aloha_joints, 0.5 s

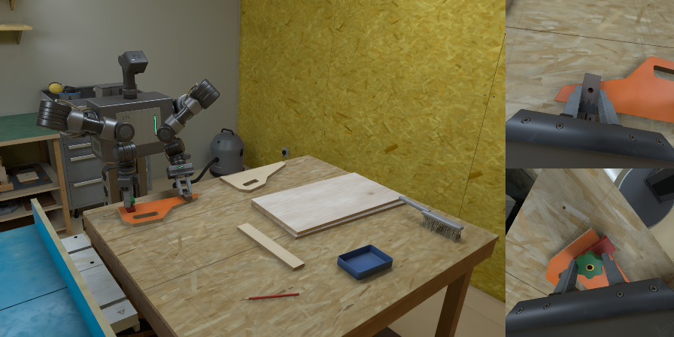R joints 115 29 -116 124 -67 11 127, 443 -202 54, 0 0 -100, -82 58 0, 44. L joints 117 -8 -124 131 -68 -36 37, 472 37 42, 64 -13 -76, -20 -98 0, 30. Torso joints 654. Base. Camera 1880 -760 808, -71 59 -38, 63 78 4
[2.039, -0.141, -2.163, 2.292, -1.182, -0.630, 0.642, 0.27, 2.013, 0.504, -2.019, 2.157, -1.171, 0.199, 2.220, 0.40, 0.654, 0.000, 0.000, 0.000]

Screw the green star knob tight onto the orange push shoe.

[2.025, -0.138, -2.171, 2.284, -1.176, -0.636, 0.630, 0.00, 1.994, 0.508, -1.990, 2.150, -1.198, 0.197, 2.925, 0.33, 0.654, 0.000, 0.000, 0.000]
